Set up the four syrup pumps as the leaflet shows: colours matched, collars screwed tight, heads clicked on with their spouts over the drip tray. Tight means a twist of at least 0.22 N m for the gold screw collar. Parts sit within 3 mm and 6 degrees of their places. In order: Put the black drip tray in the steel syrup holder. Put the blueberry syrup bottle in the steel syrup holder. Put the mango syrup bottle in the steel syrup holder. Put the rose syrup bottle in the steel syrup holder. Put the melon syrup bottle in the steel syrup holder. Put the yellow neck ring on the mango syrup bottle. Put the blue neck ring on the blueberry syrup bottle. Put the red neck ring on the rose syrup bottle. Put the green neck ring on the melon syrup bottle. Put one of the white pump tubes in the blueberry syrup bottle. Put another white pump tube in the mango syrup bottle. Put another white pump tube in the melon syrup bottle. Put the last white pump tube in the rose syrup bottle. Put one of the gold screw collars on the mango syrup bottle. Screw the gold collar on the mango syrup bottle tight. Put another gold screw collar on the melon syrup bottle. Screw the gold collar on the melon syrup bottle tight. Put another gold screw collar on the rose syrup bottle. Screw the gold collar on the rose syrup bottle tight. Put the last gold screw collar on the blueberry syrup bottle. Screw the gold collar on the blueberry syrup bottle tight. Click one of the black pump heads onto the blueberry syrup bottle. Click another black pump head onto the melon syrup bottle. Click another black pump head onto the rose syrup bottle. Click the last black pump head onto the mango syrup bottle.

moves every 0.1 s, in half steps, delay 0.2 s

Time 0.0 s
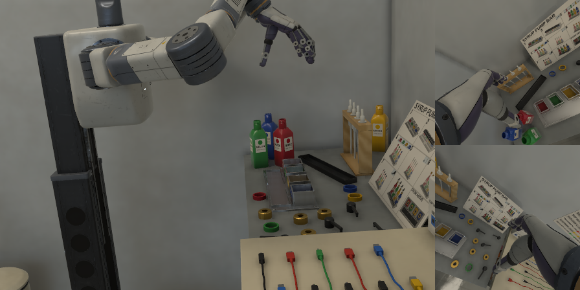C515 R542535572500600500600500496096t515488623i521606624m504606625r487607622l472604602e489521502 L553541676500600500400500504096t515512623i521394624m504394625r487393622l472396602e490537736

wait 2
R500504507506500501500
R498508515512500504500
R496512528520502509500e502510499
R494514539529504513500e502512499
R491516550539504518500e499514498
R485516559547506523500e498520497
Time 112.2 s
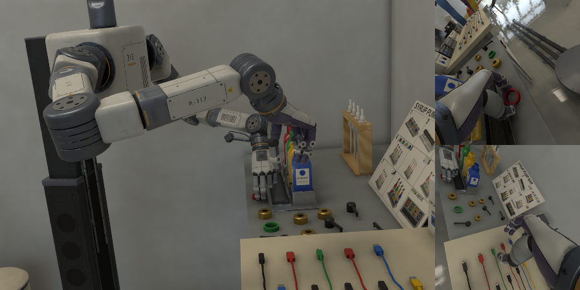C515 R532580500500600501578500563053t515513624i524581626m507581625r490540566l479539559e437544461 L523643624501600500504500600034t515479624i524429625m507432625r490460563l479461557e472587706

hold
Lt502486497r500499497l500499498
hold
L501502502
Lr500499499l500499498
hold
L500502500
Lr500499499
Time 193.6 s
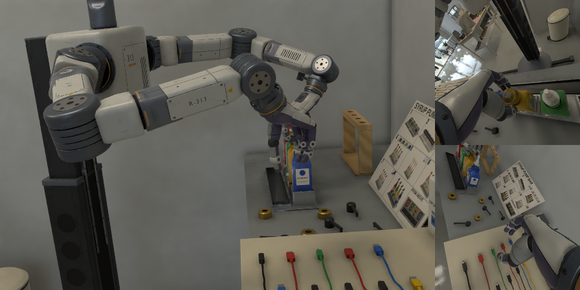C515 R532580500500600501578500563053t515513624i524581626m507581625r490540566l479539559e437544461 L555600629500600501584500554047t515484624i523422626m506422625r490460563l478460556e520531686

L500498500499396498500l500500502
Re500498500 L498500501499396498500r500500501e445480570
L500500500499404498500
L499498498497418499500l501500501e466468536
L497500499499428498500
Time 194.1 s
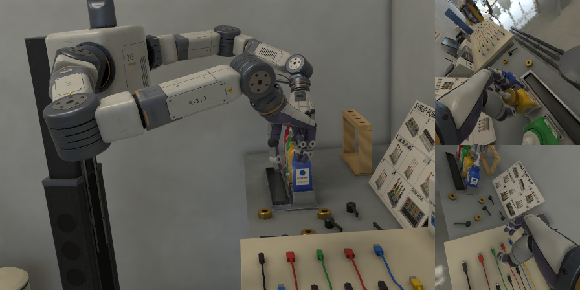C515 R532579500500600501578500563053t515513624i524581626m507581625r490540566l479539559e437543461 L555600629499600501506499600046t515484624i523422626m506422625r490460566l478460559e507528707

L500500500499434498500
L499500498499440498500
L497500499500442500500e493490507
L496500498500444500500e494516509
L500500500500436500500e493540511
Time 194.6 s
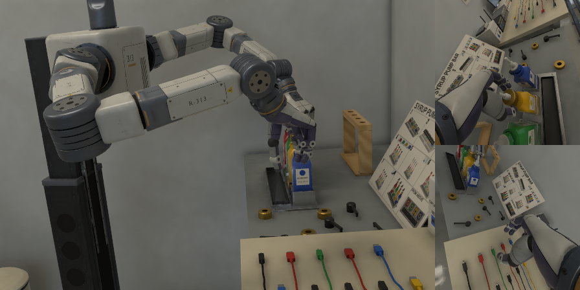C515 R532579500500600501578500563053t515513624i524581626m507581625r490540566l479539559e437544461 L555600629500600500447500585046t515484624i523422626m506422625r490460566l479461559e501520712

L503500501500426500500
L503498501500418500500
L502498499499408498500
L502500499502400499500e550512448
L502500499502394499500
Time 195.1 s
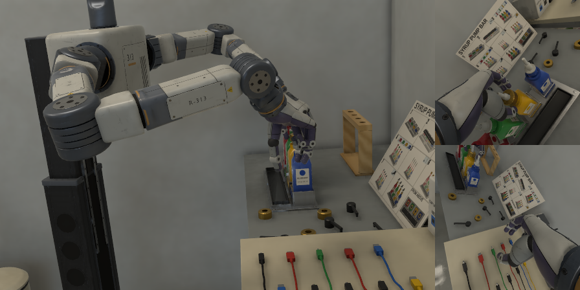C515 R532579501500600500578500563053t515513624i524581626m507581625r490540566l479539559e437543461 L555600629499600500407499536046t515484624i523422626m506422625r490460566l479461559e501526713

L502500499502394499500e564506418
L500502500501396502500
L500500500503406501500
L499500498503444501500
hold
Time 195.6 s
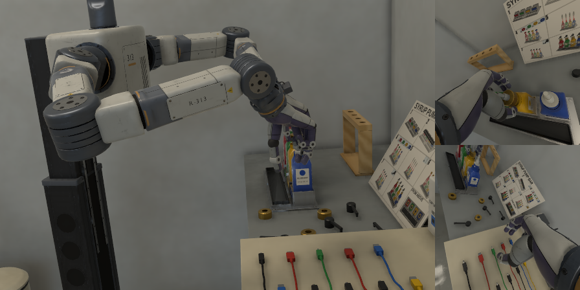C515 R532580500500600500578500563053t515513624i524581626m507581625r490540566l479539559e437544461 L555600629500600498416500446046t515484624i523422626m506422625r490460566l479461559e515529697

hold
L498500501501500502500
L500500500
Lt500492500i500509500m500508500
L500500500500504500500t500488500i500512500m500512500
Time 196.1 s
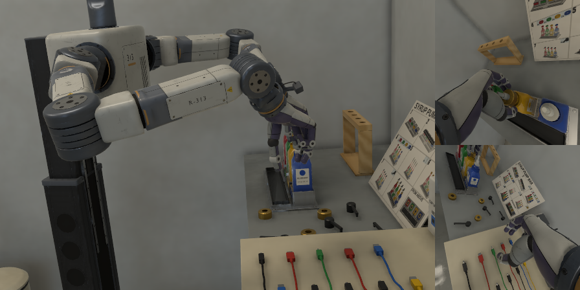C515 R532579501500600500578500563053t515513624i524581626m507581625r490540566l479539559e437543461 L555600629500600500426500433046t515484624i523422626m506422625r490460566l479461559e518531691

L500500500500520500500t500495500i500505500m500505500
L499502503500556500500t501492499i500503499m500503499r500500499l500500499e478482540
L499502503500588500500t501482495i499507497m500507496r500500497l500500497
L498500501500602500500t501472491i499513496m500513495
L501500502500606500500r500500497
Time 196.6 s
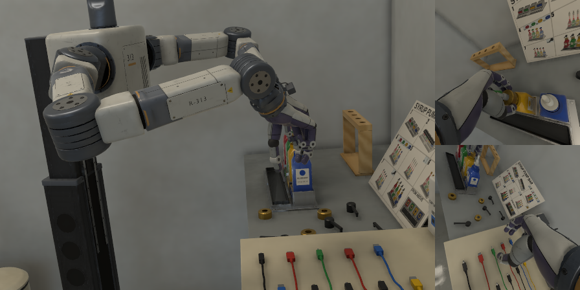C515 R532580500500600501578500563053t515513624i524581626m507581625r490540566l479539559e437543461 L555600629500600500411500455033t516478625i524431625m506429625r490460566l479460559e516530694

Re500500500 L501500502498606501500t500473491i498513496m500514495r500500497l501499498e442486569
L501500502498602501500i498513497l501499498
L501500502497590499500m500515495r500500497l501499498e465476534
L501500502497576499500r500500497l500500498
L503500501499570498500
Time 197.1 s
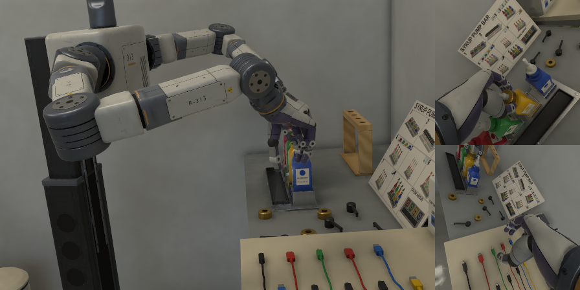C515 R532579500500600501578500563053t515513624i524581626m507581625r490540566l479539559e437543461 L555600629499600501411499545030t516475624i524432625m506429625r490460561l479460555e503526712

L503500501499566498500r500499497l500500498
L504500502498562501500e504486495
L503500501498560501500
L504500500500564500500r499499499l500499499
L502500499500570500500
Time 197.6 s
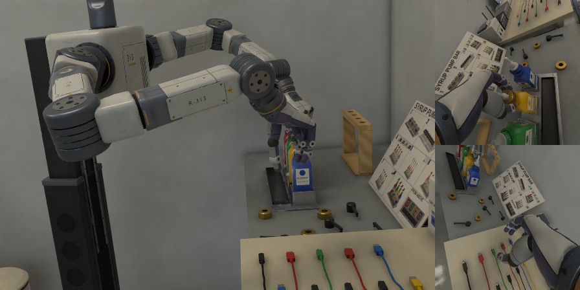C515 R532580500500600500578500563053t515513624i524581626m507581625r490540566l479539559e437544461 L555600629500600501451499587030t516475624i524432625m506429625r491459557l479459552e501522713

L502500499498574501500
L501500497498586501500t500474491r500498499e537522461
L501500497498600501500
L501500497500606500500
L501500497500606500500e555512421
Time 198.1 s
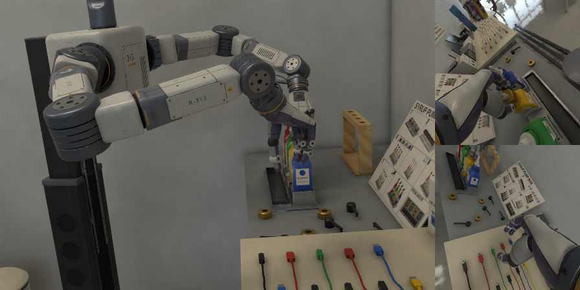C515 R532579501500600500578500563053t515513624i524581626m507581625r490540566l479539559e437544461 L555600629500600500518500598030t516476624i524432625m506429625r490458556l478458551e506528708

L501500497501606502500
L502500499503606501500e549498408
L502500499503606501500
L502500499503606501500
L499500498503606501500e526496428
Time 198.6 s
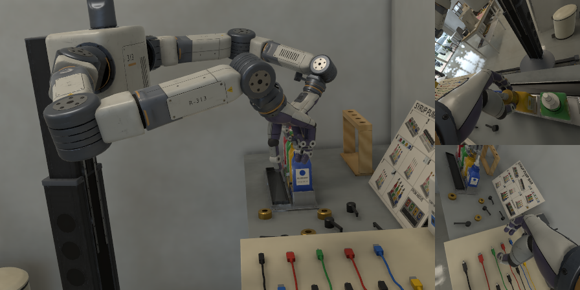C515 R532579500500600500578500563053t515513624i524581626m507581625r490540566l479539559e437544461 L555600629501600500591500542030t516475624i524432625m506429625r490457556l478458551e519531688

L499500498502604499500
L500500500502606499500e514482454
L502500499502600499500
L501500497503568501500
hold
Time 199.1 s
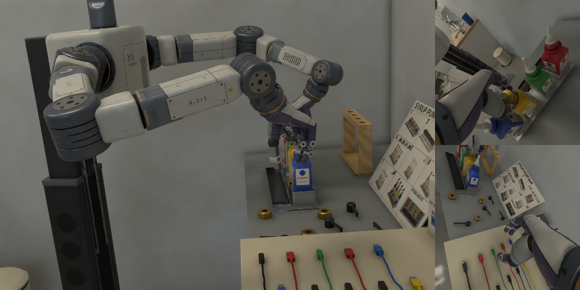C515 R532579500500600500578500563053t515513624i524581626m507581625r490540566l479539559e437543461 L555600629500600499587500450030t516476624i524432625m506429625r490457556l478458551e525529672

L500500500502506499500
Lt500476493i498510497m499514496
Lt499482495i498507498m500511497l500500499
Lt499485496i499506498m500509497
L500500500500496500500t500494499i500503500m500504499l500499500
L500500500500490500500t500501500i501500500m500499500l500500501
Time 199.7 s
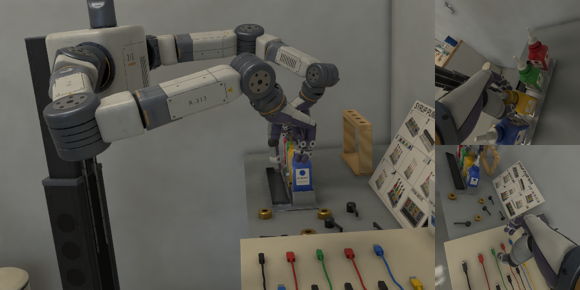C515 R532579500500600500578500563053t515513624i524581626m507581625r490540566l479539559e437543461 L555600629500600500575500433030t515476624i524432625m506429625r490457556l478458551e526528670

L500500500500458500500t500503500i500497500m500497500e500504507
L500500500499420498500t501504500i500495500m500495500
L500500500499400498500t501507500i499491500m500493500r500500503l500500501e492512536
L501500502500394500500i499492500m500497500r500502506l501503503
L500500500500394500500t500503500r500501504l501501503e482506558
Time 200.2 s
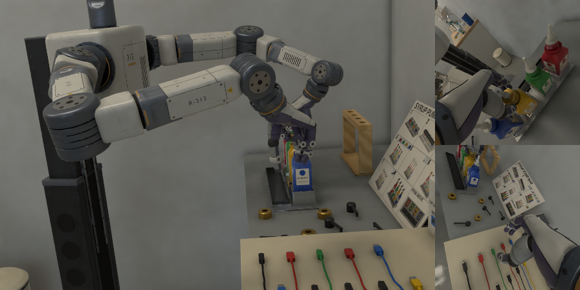C515 R532580500500600501578500563053t515513624i524581626m507581625r490540566l479539559e437543461 L555600629501600500595499468039t515480624i525427625m506424625r490457556l478458551e525529671

L500500500498394501500i500499500r500502505l501502505
L500498500497396499500i500501500r500501504l500501504
L499500503499396498500i500502500r500502503l500501504e458496588
L499500503500394500500r500500502
L498500501497396499500r500500502l501500502
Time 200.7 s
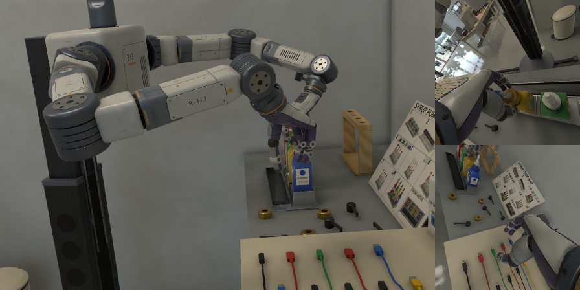C515 R532580500500600501578500563053t515513624i524581626m507581625r490540566l479539559e437543461 L555600629500600501581500558047t515484624i524422625m506422625r490459564l478461557e519531687

L500500500499396498500e445486579
L500500500499398498500
L499498498499408498500
L497498499499420498500e466466536
L498498501499430498500e480454517
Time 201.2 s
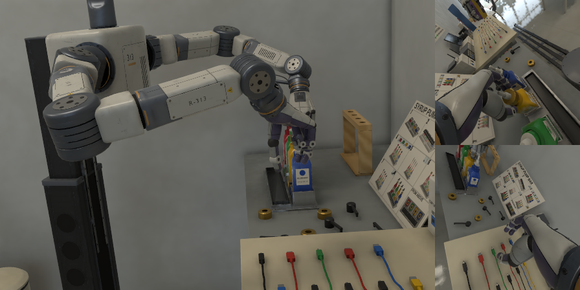C515 R532580500500600501578500563053t515513624i524581626m507581625r490540566l479539559e437543461 L555600629499600501501499600046t515484624i524423625m506422625r490459566l479461560e507528707

L500500500499436498500
L499502498500442500500e492476505
L498500497500444500500e493504507
L497500499500440500500e490524514
L501500502500436500500
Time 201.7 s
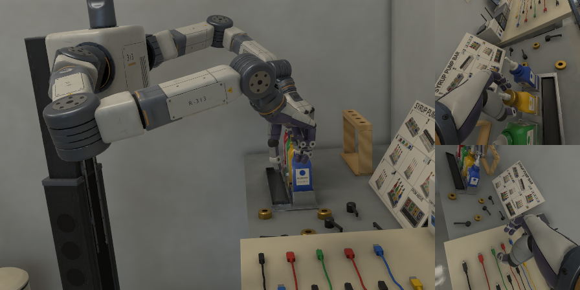C515 R532580500500600501578500563053t515513624i524581626m507581625r490540566l479539559e437543461 L555600629500600500449499586046t515484624i524423625m506422625r490459566l479461560e501519712

L503500501500432500500
L502500499499424498500
L502498499501412497500
L502498499502400499500e548508452
L502500499500396500500
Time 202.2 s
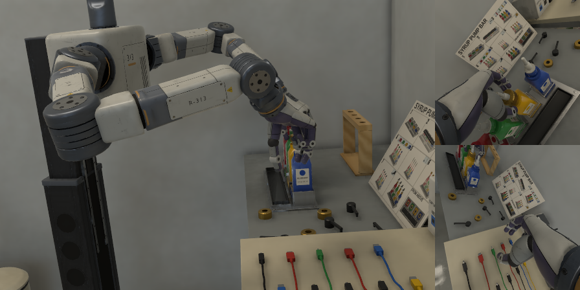C515 R532579500500600500578500563053t515513624i524581626m507581625r490540566l479539559e437543461 L555600629499600500410499543046t515484624i524423625m506422625r490459566l479461560e502525712

L502502499500394500500e561506417
L499502498501392502500
L499500498503406501500
L497500499504446502500
hold
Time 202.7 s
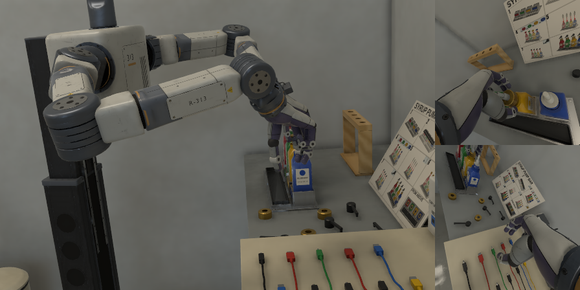C515 R532580500500600500578500563053t515513624i524581626m507581625r490540566l479539559e437543461 L555600629501600498412500453046t515484624i524423625m506422625r490459566l479461560e515528696

hold
L498502501500500500500
hold
hold
L502500499500504500500t500492500i500508500m500509500
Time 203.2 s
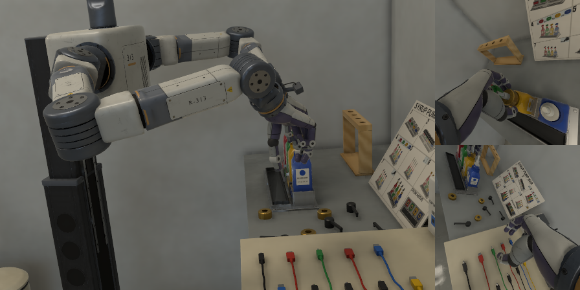C515 R532579501500600500578500563053t515513624i524581626m507581625r490540566l479539559e437543461 L555600629500600500426500433046t515484624i524423625m506422625r490459566l479461560e518529690

L500500500500514500500t500488500i500512500m500512500
L501500502500546500500t499492500i500508500m500508500e481486533
L501500502500582500500t500496499i500500499m500501498r500500499l500500499
L498500501500602500500t500485496i499503498m500506496r500500497l500500498
Re500500500 L498500501500606500500t501475492i499508497m500510495l501500497e441488579
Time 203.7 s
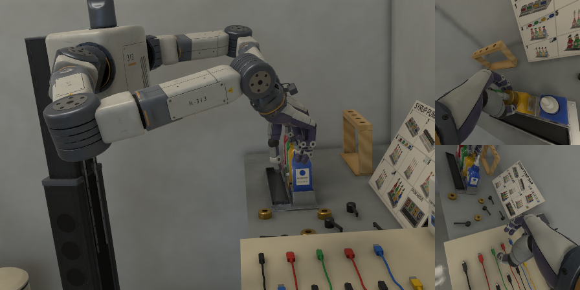C515 R532580500500600501578500563053t515513624i524581626m507581625r490540566l479539559e437543461 L555600629500600500417500445032t516478625i524431626m506429626r490459566l479461560e517528693

L501500502500606500500t501475492i499510497m500511496r500500497
L501500502498604501500t500475492i499513497m499514496r500500497l501499497
L501500502497590499500r500500497e462478538
L501500502497576499500r500500497l500500498
L501500502500568500500i498510498r500500497l500500498
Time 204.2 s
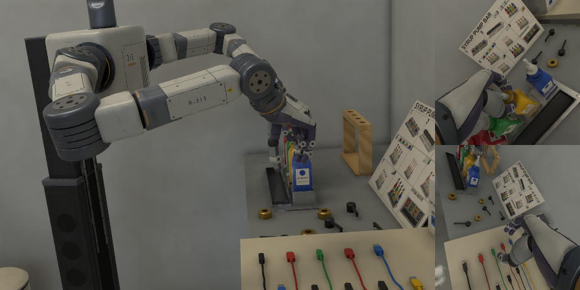C515 R532579500500600501578500563053t515513624i524581626m507581625r490540566l479539559e437543461 L555601629499600501409499542029t517475624i524432624m506429625r490460562l479461556e503526711

L504500502498564501500
L504500502497560499500t499475492r500499497l500499498e505482492
L504500502499558498500
L504500502500558500500
L503500501500564500500i498511497m501514495r499499499l500499499
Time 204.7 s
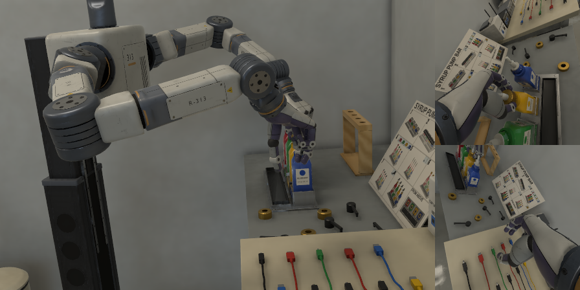C515 R532580500500600501578500563053t515513624i524581626m507581625r490540566l479539559e437543461 L555601629499600500443499582029t517475624i524432625m505429625r490459558l479460553e501520713

L502500499498570501500
L502500499498578501500
L502500499498590501500t499475492r500499499l500499499e541520453
L501500497500600500500
L501500497500606500500
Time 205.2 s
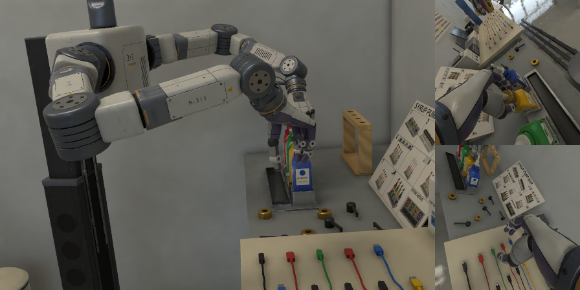C515 R532579501500600500578500563053t515513624i524581626m507581625r490540566l479539559e437543461 L555600629500600500508500600029t517475624i524432625m506429625r490458556l478459551e505527709

L501500497501608502500e554512417
L501500497501606502500
L501500497501608502500e546504408
R500500500 L500500500500500500500t493476492
hold
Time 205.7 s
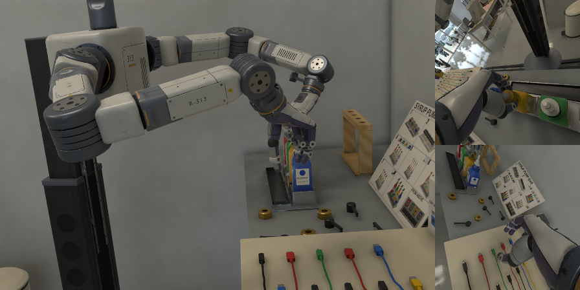C515 R532580500500600500578500563053t515513624i524581626m507581625r490540566l479539559e437544461 L555601629501600500580499560028t520474624i524432625m505430625r490457556l478458551e518530691

hold
Li499505498m500517494
hold
hold
L500502500500516500500
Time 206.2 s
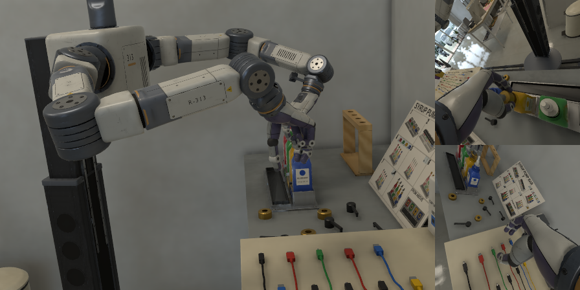C515 R532580501500600500578500563053t515513624i524581626m507581625r490540566l479539559e437544461 L555600629501600500580500560025t515472623i523437624m506428625r490457556l478458551e518531691

Re500502500 L501502502500530500500t499476492i499506499m500518494e514496473
L502502499500532500500
L502502496500528500500
L501502497500526500500
L501502497500522500500t497474490i499507498m498522492
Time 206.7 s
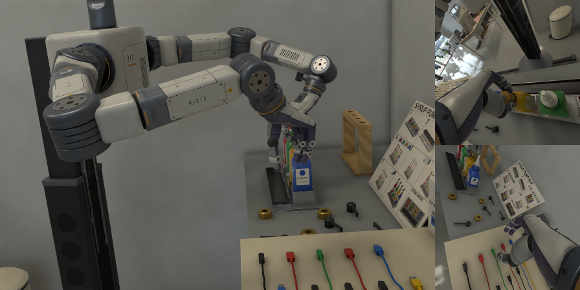C515 R532580501500600500578500563053t515513624i524581626m507581625r490540566l479539559e437544461 L555600629501600499589500545023t517471623i523438624m507428625r490457556l478458551e520530687

L501502497500520500500
L502502496500520500500
L501500494500520500500t495477491
L501500494500520500500t494479492i500503499r500499500
L501502494499520498500t493481493i500502500m501519494
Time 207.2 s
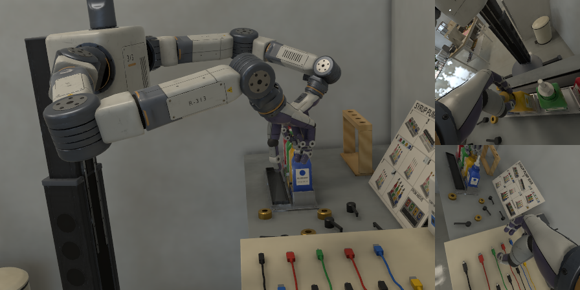C515 R532580501500600500578500563053t515513624i524581626m507581625r490540566l479539559e437544461 L555600630500600500596500527019t518469623i523440623m505429625r490457556l478458551e521531683

L501500494499520498500t492483494i500501500m501516495
L501500494499520498500t491485494i500499500m501515495e507492484
L500502493499520498500t489489496i500499500m500514496
L500500493t489492497i500498500m500512496
Lm500514495
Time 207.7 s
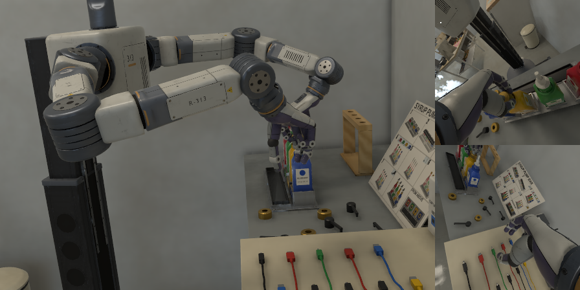C515 R532580501500600500578500563053t515513624i524581626m507581625r490540566l479539559e437544461 L555600630500600500599500510018t520467623i523440624m507429626r490457556l478458551e523530679

Lt497489497i499503499m499514496
Lt497486496i499505499m499515496
Lt497485495
L500500493497498499500t495493498i500499501m499510497r500501502l500501501
L500502493497488499500t494507500i501489501m499501498r500502506l501502505
L499502491499456498500t494516502i501483502m499494499r500502509l501503506
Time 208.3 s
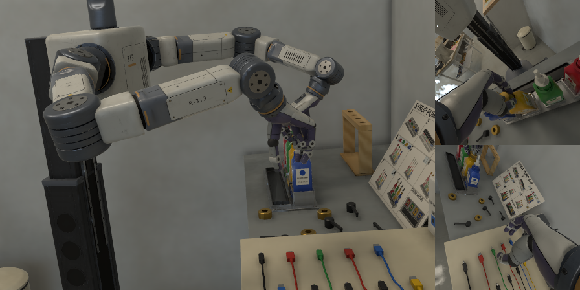C515 R532580501500600500578500563053t515513624i524581626m507581625r490540566l479539559e437544461 L555600630500600500600500507017t521467623i523440623m507429626r490457556l478458551e523530678

Re500502500 L499502491499424498500t493517501i501484501m499493499l501502507e479502553
L500500496500406500500t494515501i500491501m499494500r500501505e469498571
R500500500 L500498500498402501500t498506500i500497500m500497500r500500502l500500502
L498498501497400499500t500501500m500499500r500500501l500500501e456494581
L498500501497406499500t501498500m500501500
